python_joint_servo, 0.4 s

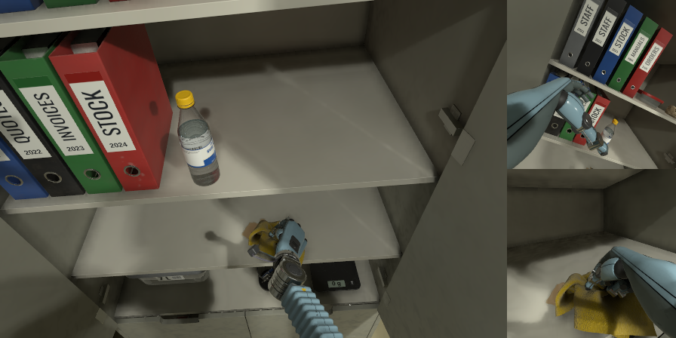R joints 19 22 -29 69 -23 -28 113, 618 -180 1003, 39 55 -74, 82 -57 0, 0, tips 18 81 123, 17 100 125, 7 72 74, -9 65 57, -22 63 51. L joints -46 82 92 141 104 -40 91, 319 209 1641, 26 -89 -37, -96 -22 -16, 108, tips 16 -23 126, 25 -155 127, 7 -155 127, -11 -156 122, -28 -156 103. Torso joints 687. Camera 83 -178 1826, 70 5 -72, -2 -100 -9
right.servo_j([0.325, 0.382, -0.498, 1.197, -0.405, -0.494, 1.964])
right.gripper.move(0.000)
right.move_thumb(0.018, 0.081, 0.123)
right.move_index(0.017, 0.100, 0.125)
right.move_middle(0.007, 0.072, 0.074)
right.move_ring(-0.009, 0.065, 0.057)
right.move_little(-0.022, 0.063, 0.051)
left.servo_j([-0.801, 1.427, 1.601, 2.457, 1.807, -0.702, 1.591])
left.gripper.move(0.108)
left.move_thumb(0.016, -0.023, 0.126)
left.move_index(0.025, -0.155, 0.127)
left.move_middle(0.007, -0.155, 0.127)
left.move_ring(-0.011, -0.156, 0.122)
left.move_little(-0.028, -0.156, 0.103)
torso.move(0.687)

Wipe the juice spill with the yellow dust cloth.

right.servo_j([0.341, 0.274, -0.484, 1.159, -0.495, -0.539, 1.967])
right.move_thumb(0.018, 0.092, 0.118)
right.move_index(0.021, 0.080, 0.120)
right.move_middle(0.007, 0.071, 0.070)
right.move_ring(-0.010, 0.065, 0.057)
right.move_little(-0.021, 0.063, 0.051)
left.servo_j([-0.801, 1.428, 1.595, 2.450, 1.811, -0.700, 1.581])
